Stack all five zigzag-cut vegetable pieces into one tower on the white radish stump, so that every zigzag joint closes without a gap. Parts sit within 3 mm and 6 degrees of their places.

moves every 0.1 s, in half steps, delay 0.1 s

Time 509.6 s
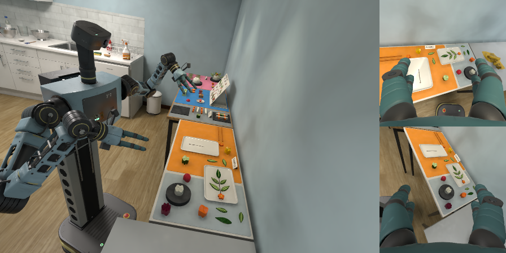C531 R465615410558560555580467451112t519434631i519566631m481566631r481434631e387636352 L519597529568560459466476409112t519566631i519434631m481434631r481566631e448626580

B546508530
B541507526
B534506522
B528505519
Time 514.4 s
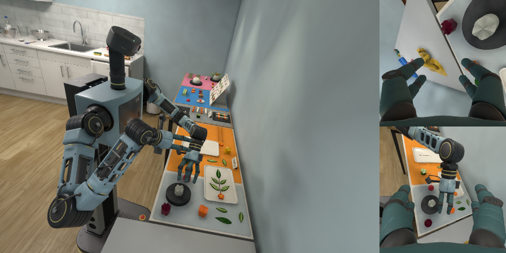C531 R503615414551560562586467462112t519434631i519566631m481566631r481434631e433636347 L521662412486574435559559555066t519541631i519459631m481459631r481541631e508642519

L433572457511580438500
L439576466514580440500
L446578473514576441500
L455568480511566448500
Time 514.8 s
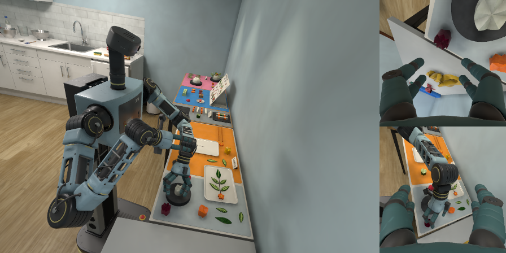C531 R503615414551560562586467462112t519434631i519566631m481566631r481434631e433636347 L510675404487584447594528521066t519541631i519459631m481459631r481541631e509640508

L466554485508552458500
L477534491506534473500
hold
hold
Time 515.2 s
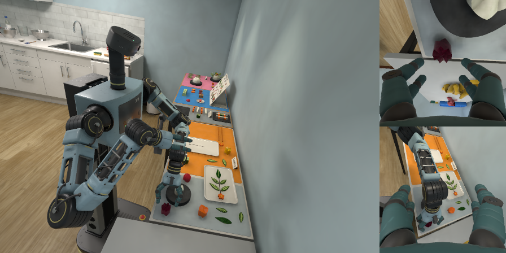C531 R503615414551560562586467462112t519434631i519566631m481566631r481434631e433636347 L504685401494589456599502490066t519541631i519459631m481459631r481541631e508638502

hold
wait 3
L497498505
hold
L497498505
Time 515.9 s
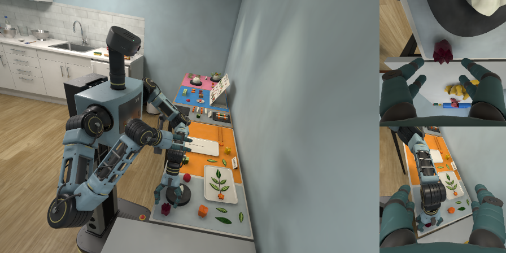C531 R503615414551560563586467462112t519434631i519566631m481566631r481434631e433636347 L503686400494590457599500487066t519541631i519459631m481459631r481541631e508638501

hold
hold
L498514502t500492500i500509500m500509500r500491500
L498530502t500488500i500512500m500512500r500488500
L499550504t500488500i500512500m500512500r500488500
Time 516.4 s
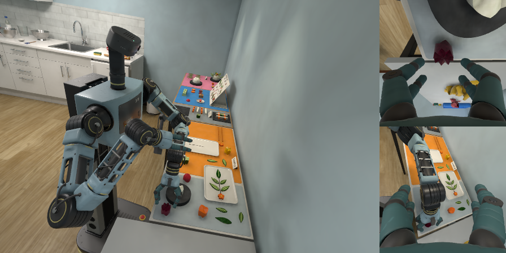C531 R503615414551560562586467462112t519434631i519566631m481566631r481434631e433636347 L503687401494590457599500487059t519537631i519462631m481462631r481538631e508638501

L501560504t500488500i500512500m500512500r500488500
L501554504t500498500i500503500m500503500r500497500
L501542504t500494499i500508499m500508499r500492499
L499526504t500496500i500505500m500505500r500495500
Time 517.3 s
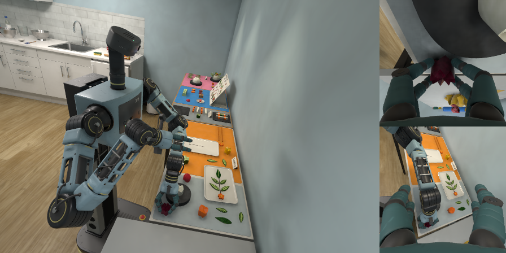C531 R503615414551560562586467462112t519434631i519566631m481566631r481434631e433636347 L503698401494590457599500487029t519523630i519477630m481477630r481523630e505642501

hold
L498478502
L504456501500498498500
L529434494500494498500
L561428489500492500500
L593432485500488500500
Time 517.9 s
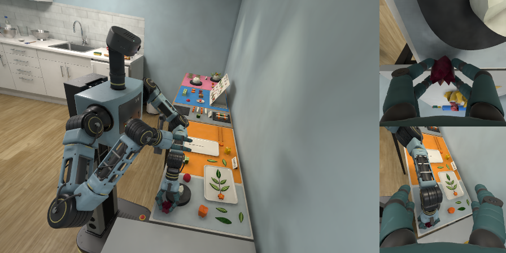C531 R503615414551560563586467462112t519434631i519566631m481566631r481434631e433636347 L504693401495590457599500489029t519522630i519477630m481477630r481523630e507640501

L616440490500486500500
L620448509500484500500
L610456539500484500500
L563466576502482500500
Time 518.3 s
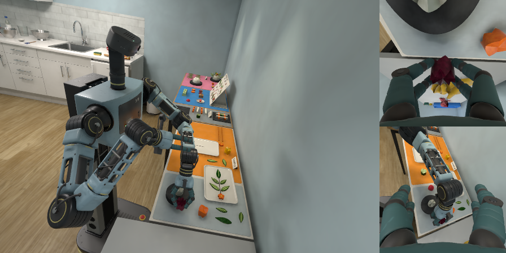C531 R503615414551560562586467462112t519434631i519566631m481566631r481434631e433636347 L519683399498590457600500495029t519522630i519477630m481477630r481523630e510634499

L509476606502482498500
L460486615502484498500
L431492611502486500500
L428496589502490502500
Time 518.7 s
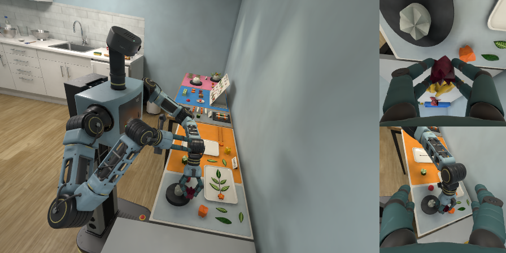C531 R503615415550559563586467462112t519434631i519566631m481566631r481434631e433636347 L528678413503590457600499506029t519523630i519477630m481477630r481523630e513634512

L438500565502492502500
L459502540
hold
hold
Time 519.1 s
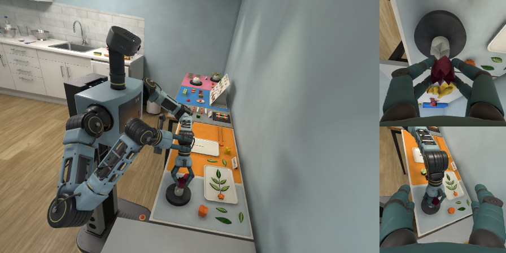C531 R503615415551559563586467462112t519434631i519566631m481566631r481434631e432636347 L518677425505591458599499511029t519522630i519477630m481477630r481523630e512636524

hold
hold
hold
L498512500498502500500
L498526500
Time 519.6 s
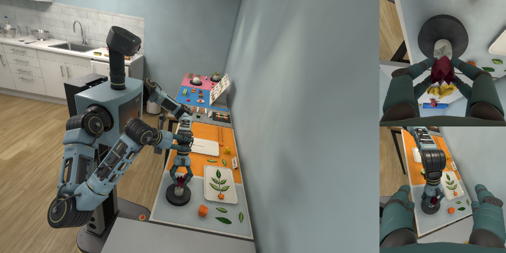C531 R503615414551560562586467462112t519434631i519566631m481566631r481434631e433636347 L517678426505591458599500511029t519523630i519477630m481477630r481523630e512636525

L498536502
L498536502
L498530502
L498522502498502498500
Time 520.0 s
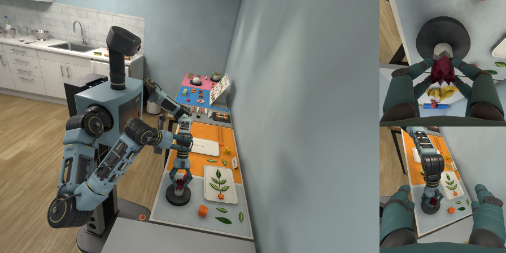C531 R503615414550560562586467462112t519434631i519566631m481566631r481434631e433636347 L517683426504591458599500511029t519523630i519477630m481477630r481523630e511638525

L498514502
hold
L498502500500500500500
hold
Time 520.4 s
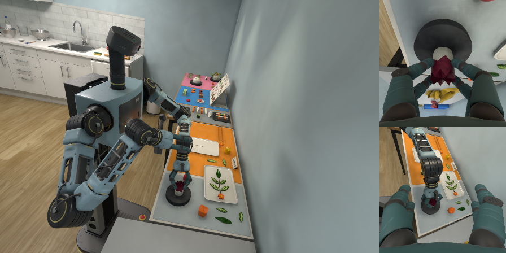C531 R503615415551560562586467462112t519434631i519566631m481566631r481434631e433636347 L517685426505590457600499510029t519522630i519478630m481478630r481523630e510639526

hold
L498500502
Lt500498500i500502500m500502500r500497500
L498498502t500501500i500501500m500501500r500500499
L498494502t500502500i500498500m500498500r500502500
L498490502t500504500i500496500m500496500r500504500
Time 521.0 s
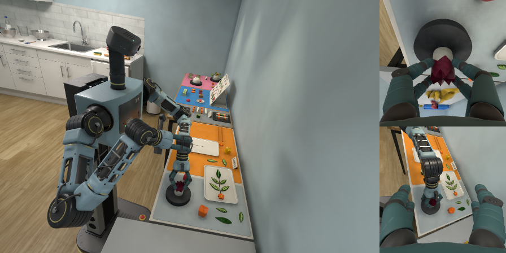C531 R503615414551560562586467462112t519434631i519566631m481566631r481434631e433636347 L517685426505590457600500510030t519523631i519477630m481477630r481524630e510639526

L498478502t500511500i500489500m500489500r500511500
L498462502500496500500t500517500i500483500m500482500r500517500
L501454522500490500500t500514500m500485500r500514500
L506458554500484500500i500490500m500491500
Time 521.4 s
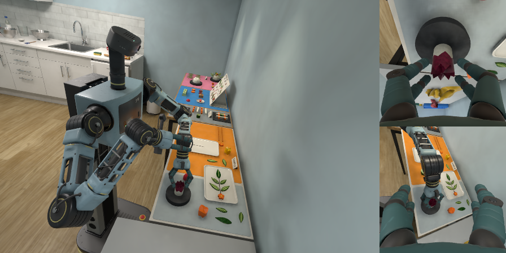C531 R503615415550560562586467462112t519434631i519566631m481566631r481434631e433636347 L517682426505590457599500511054t519536631i519466631m481465631r481535631e511638526

L510470589500476502500
L512482615502470502500
L514494629502464502500
L515500635502462502500r500500501
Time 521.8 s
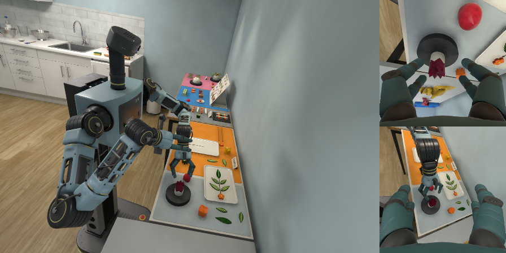C531 R503615415550559563586467462112t519434631i519566631m481566631r481434631e432636347 L518677440510590459597500525066t519541631i519459631m481460631r481541630e510635536

L515506635502460502500
L515508635504460501500
L515514635504458501500
L515518635504460501500
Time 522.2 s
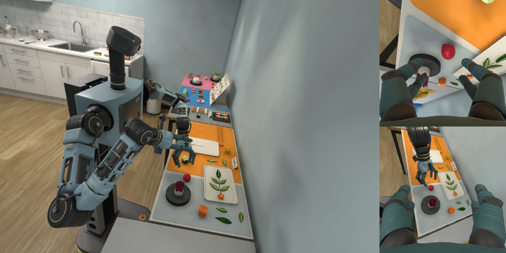C531 R503615415550559563586467462112t519434631i519566631m481566631r481434631e432636347 L521677462519591463589500546066t519541631i519459631m481460631r481541631e502631556

L512524632502462502500
L511530624502466502500
L510536604502470502500
L507540576502478502500
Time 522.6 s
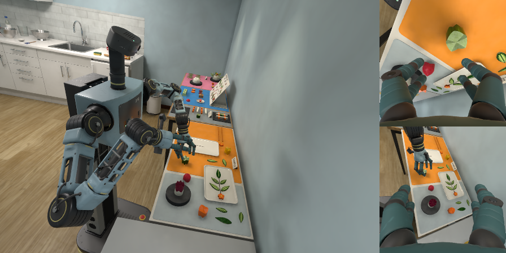C531 R503615415550560563586467462112t519434631i519566631m481566631r481434631e433636347 L524682484525591468577501564066t519541631i519459631m481460631r481541631e490620572

L504534546502486500500
L501522522502492500500
hold
hold
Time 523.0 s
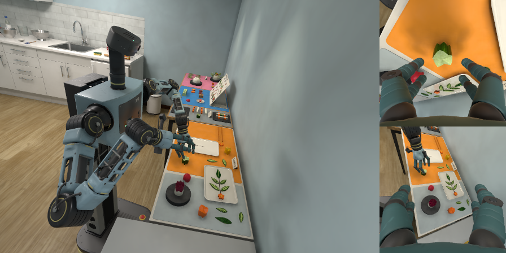C531 R503615415550560562586467462112t519434631i519566631m481566631r481434631e433636347 L525687492528592471571500570066t519541631i519459631m481460631r481541631e485616577

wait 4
L498500498
hold
L498500498
hold
hold
L498512498t500488501i500513501m500512501r500489500
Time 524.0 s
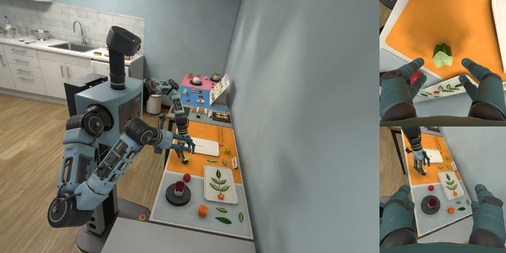C531 R503615415550560562586467462112t519434631i519566631m481566631r481434631e433636347 L524687491528592472571500570066t519541631i519459631m481460631r481541631e485616577

L498526498
L498542498t500488500i500512500m500512500r500488499
L498550500t500488500i500512500m500512500r500488500
L498546500t500496499i500505499m500505499r500495499
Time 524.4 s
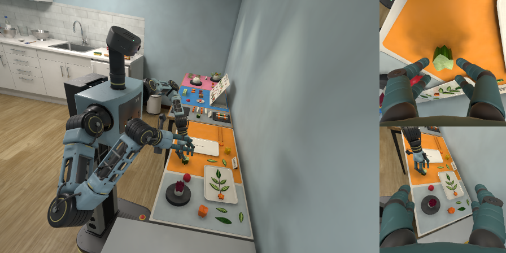C531 R503615415550560562586467462112t519434631i519566631m481566631r481434631e433636347 L524691491528592472571500570044t519530632i519470631m481470631r481531631e486618576

L496538501t500495499i500508499m500507499r500493499
L498522500i500502500m500502500r500498500
Lt500495499i500506499m500506499r500494499
Lt500495499i500505499m500506499r500494499
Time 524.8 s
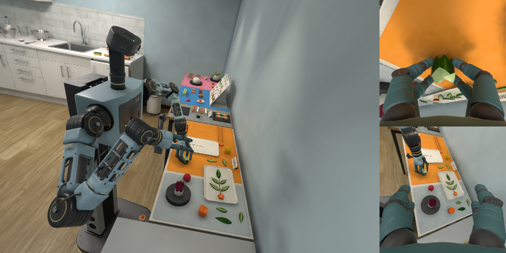C531 R503615415550560562586467462112t519434631i519566631m481566631r481434631e433636347 L524697491528592472571500570031t519524631i519477631m481476631r481524631e486621575

Li500506498
hold
hold
L498480500500502500500
L500456498i500504499
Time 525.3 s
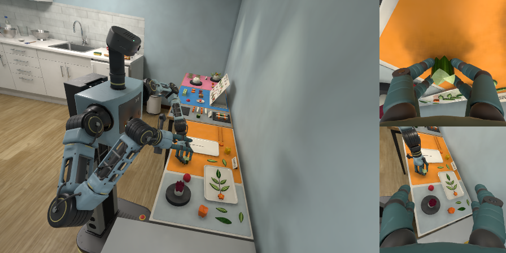C531 R503615415550560562586467462112t519434631i519566631m481566631r481434631e433636347 L524698491528592472571500570028t519522630i519478630m481478631r481523631e486621575

L503426479500506500500
L504408457502512500500
L506408424502516500500e551516461
L506420398502518500500
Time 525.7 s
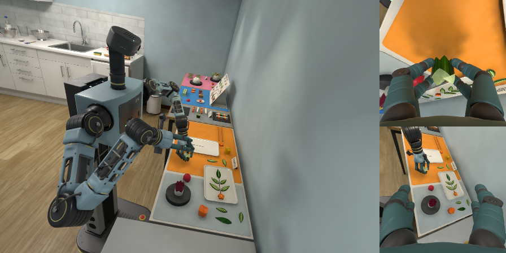C531 R503615415551560562586467462112t519434631i519566631m481566631r481434631e433636347 L525688488527592471573500568028t519522630i519478630m481478631r481523631e487619575

L503436378502520502500
L498448367502520502500
L491458362500520500500
L483466361500520500500
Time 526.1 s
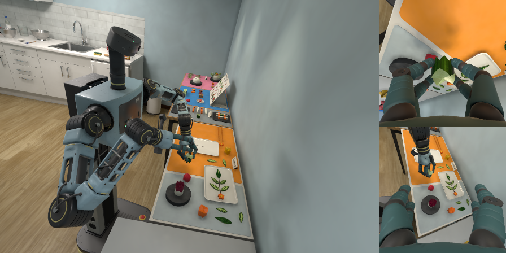C531 R503615415550560562586467462112t519434631i519566631m481566631r481434631e433636347 L526677470523593470580500560028t519522630i519478630m481478631r481523631e500627562

L477472362500520500500
L471476363500520500500
L465480368500520500500
L460484376500518500500
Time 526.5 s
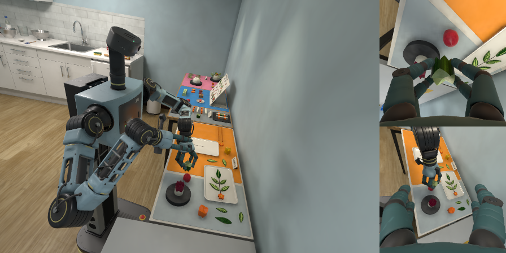C531 R503615415551560562586467462112t519434631i519566631m481566631r481434631e433636347 L523672447519593468586500550028t519522630i519478630m481478631r481523631e510633540

L462490398500514500500
L467494424500510500500
L479496454
hold
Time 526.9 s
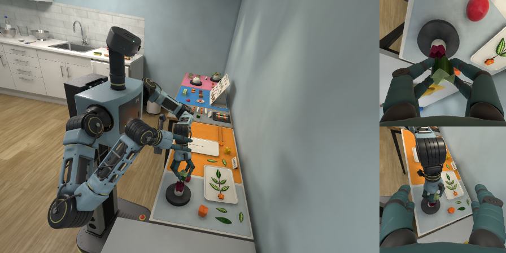C531 R503615414551560562586467462112t519434631i519566631m481566631r481434631e433636347 L518670430516593468590500543028t519522630i519478630m481478631r481523631e514634521

hold
hold
hold
hold
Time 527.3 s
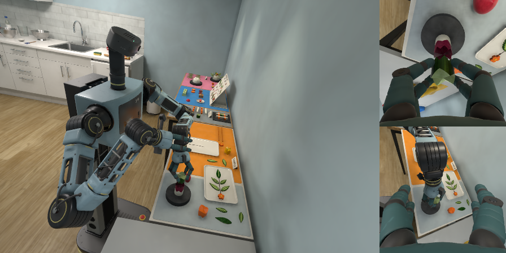C531 R503615415550560562586467462112t519434631i519566631m481566631r481434631e433636347 L517670425515593467591500542028t519522630i519478630m481478631r481523631e514634518

hold
hold
L499500504
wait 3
L499512504498500498500
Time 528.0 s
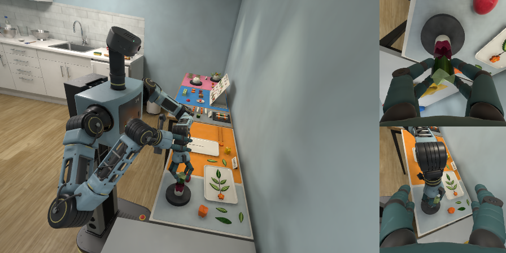C531 R503615414550560562586467462112t519434631i519566631m481566631r481434631e433636347 L517670426515593467591500542028t519522630i519478630m481478631r481523631e514634518

L499526504496502499500
L497536505
L497536505496502499500
L498530502
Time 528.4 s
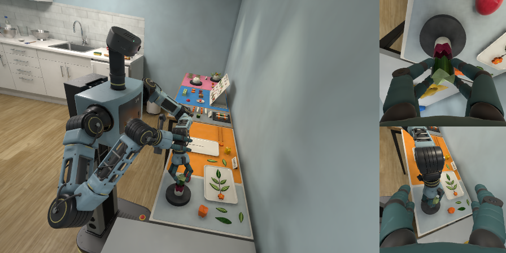C531 R503615414550560562586467462112t519434631i519566631m481566631r481434631e433636347 L517674426515593466591500541028t519522630i519478630m481478631r481523631e513635520

L498522502498502498500
hold
L498506502
Lt500497500m500506498
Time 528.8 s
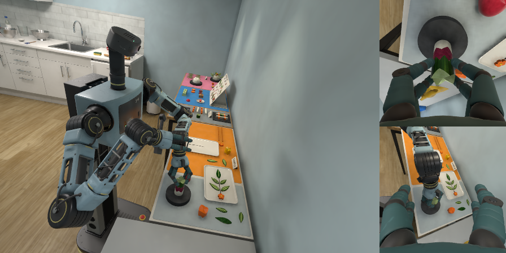C531 R503615414551560562586467462112t519434631i519566631m481566631r481434631e433636347 L517678426516592464592500540028t519522630i519478630m481478631r481523631e512637521

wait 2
L498500502t500499499i500502499m500503499r500497499
L498498502t500500499i500499500m500499500r500499500
L498492502t500502500i500498500m500497500r500502500
L498482502t500504500i500496500m500496500r500504500
L498464502498498500500t500511500i500489500m500489500r500511500
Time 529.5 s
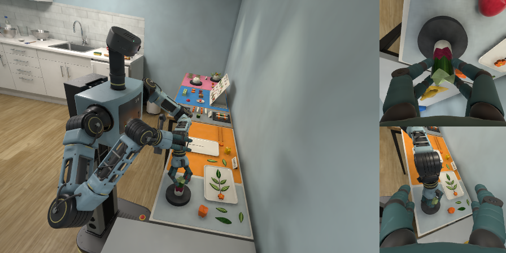C531 R503615414550560562586467462112t519434631i519566631m481566631r481434631e433636347 L517678426516592465592500540030t519523630i519477630m481477631r481523631e512637521

L501444504498496500500t500518500i500483500m500483500r500517500
L510422517500490498500t500515500
L523406533500486498500m500490500
L545410558500482498500i500496500r500504500
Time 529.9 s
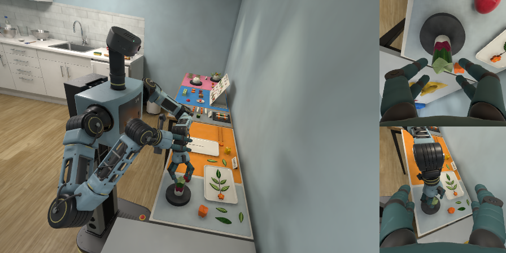C531 R503615415551560562586467462112t519434631i519566631m481566631r481434631e433636347 L517671426516592464591500541054t519536631i519466631m481466631r481534631e513635521

L564424582498480498500
L579446600498478498500
L586466609498476498500
L588482613500474498500
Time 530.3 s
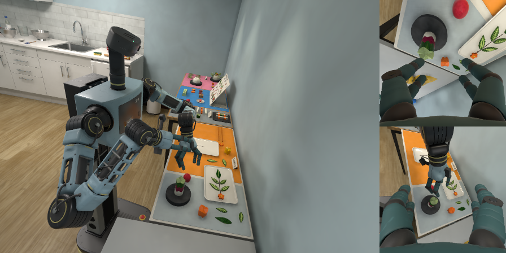C531 R503615414550559563586467462112t519434631i519566631m481566631r481434631e433637347 L526657438521591465586499552065t519541630i519460631m481459631r481541631e515629530

L588494613500474498500
L588502613500474498500
L588510613500472498500
L588516613500472498500
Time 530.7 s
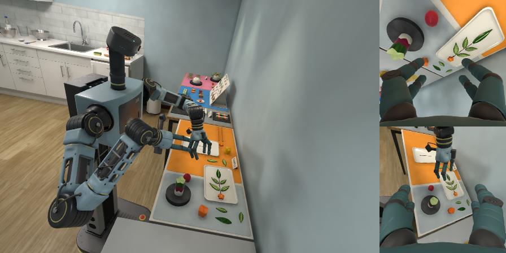C531 R503615415550559563586467462112t519434631i519566631m481566631r481434631e433637347 L541655456527591468577500563066t519541630i519460631m481459631r481541631e511626546

L590520613500472498500
L588524611500472498500
L588528611500472498500
L586532609499472496500
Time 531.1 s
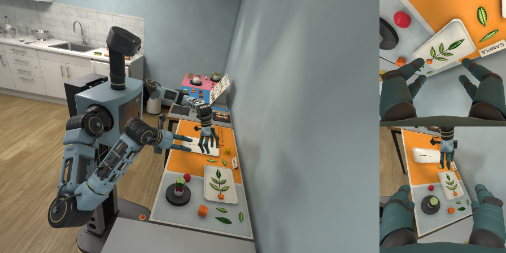C531 R503615415550560563586467462112t519434631i519566631m481566631r481434631e433636347 L556658475532591472566500575066t519541630i519460631m481459631r481541631e505623557

L586534607497472496500
L586536607497472496500
L586540607499474496500
L586544607500474498500
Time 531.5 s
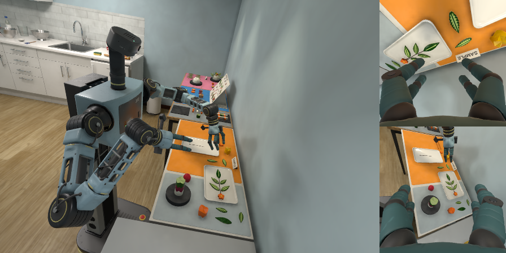C531 R503615415551560562586467462112t519434631i519566631m481566631r481434631e433636347 L571664493537590476554500584066t519541630i519460631m481459631r481541631e500621564

L585548603500474498500
L583552601500474498500e503504494
L581556600499476496500
L576560594499478496500
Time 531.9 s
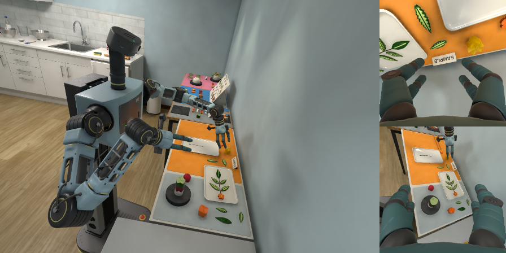C531 R503615415551560562586467462112t519434631i519566631m481566631r481434631e433636347 L585672511540590481541501591066t519541630i519460631m481459631r481541631e499622564

L569566587499480496500
L554564567500482498500
L537556545502486498500
L517538522
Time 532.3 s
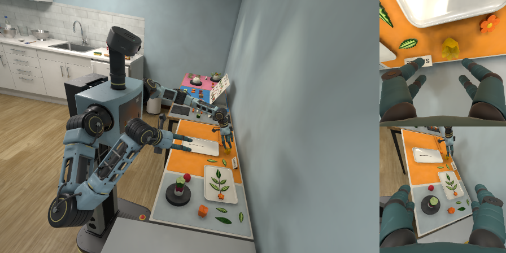C531 R503615415551560562586467462112t519434631i519566631m481566631r481434631e433636347 L597682527543589485530501595066t519541630i519460631m481459631r481541631e502624561

hold
hold
hold
hold
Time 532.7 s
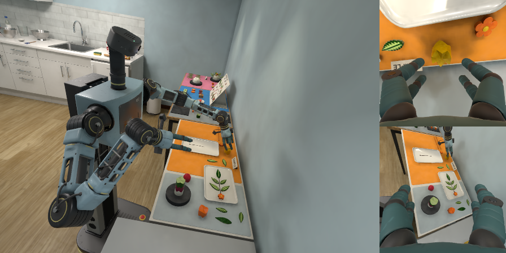C531 R503615415551560562586467462112t519434631i519566631m481566631r481434631e433636347 L600687530544589488527500596066t519541630i519460631m481459631r481541631e503626558

hold
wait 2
L497496496
hold
hold
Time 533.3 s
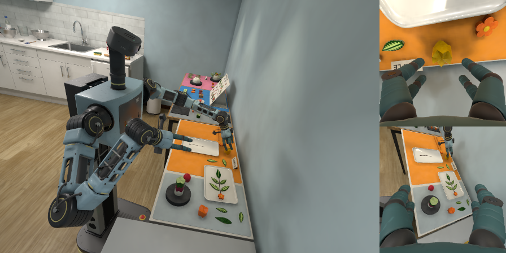C531 R503615415550560562586467462112t519434631i519566631m481566631r481434631e433636347 L600687529544589488527500596066t519541630i519460631m481459631r481541631e503626558

L498498498
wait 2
L498512498t500487500i500512500m500512500r500488500
L498528498
L496544499t500488500i500512500m500512500r500488500
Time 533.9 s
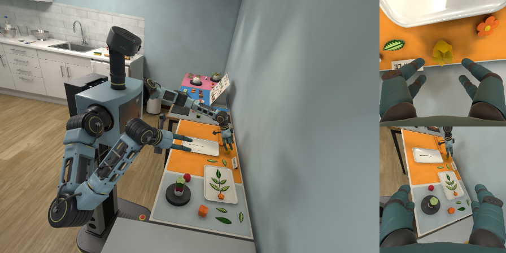C531 R503615415550560562586467462112t519434631i519566631m481566631r481434631e433636347 L600687529544589488527500596062t519539631i519461631m481460631r481539631e503626558

L496552501t500489500i500512500m500512500r500488500
L496548501t500498500i500504500m500504500r500496500
L496538501t500495499i500508498m500508498r500492498
L496522499t500500501i500501500m500501500r500499500
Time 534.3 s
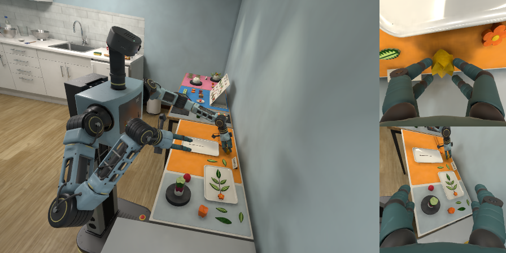C531 R503615415550560562586467462112t519434631i519566631m481566631r481434631e433636347 L600695529544589488527500596034t519525631i519475631m481474631r481525631e503629556

Lt500496500i500505499m500505499r500494499
Lt500495499i500507499m500507499r500492498
Lr500492498
Lt500495499i500507499m500507499r500492498
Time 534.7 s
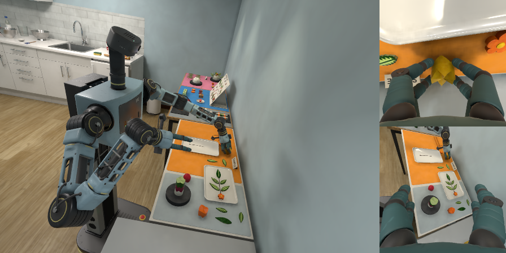C531 R503615415551560562586467462112t519434631i519566631m481566631r481434631e433636347 L599698529544589488527500596030t519523631i519477630m481477630r481523631e503630555

hold
hold
L498480500
L496458499500502500500
L488428486500506500500
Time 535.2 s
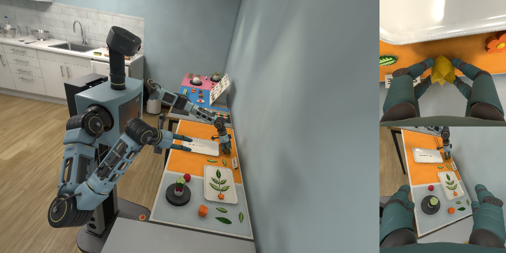C531 R503615415550560562586467462112t519434631i519566631m481566631r481434631e433636347 L599698529544589488527500596029t519523631i519478631m481477631r481523630e503630555

L472412470500512500500
L452410444500516500500
L435420426500520502500
L423434410500522502500
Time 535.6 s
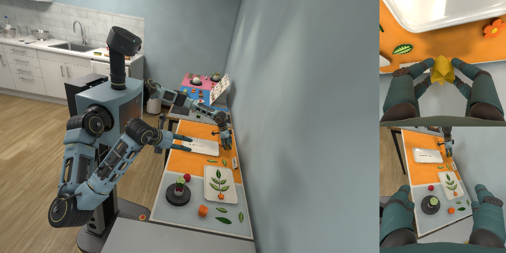C531 R503615415550560562586467462112t519434631i519566631m481566631r481434631e433636347 L596685524544589486532500595029t519522631i519477631m481477631r481523630e501626560

L418446402500522502500
L413456399500524502500
L411462397500524502500e499490506
L411466395498526502500
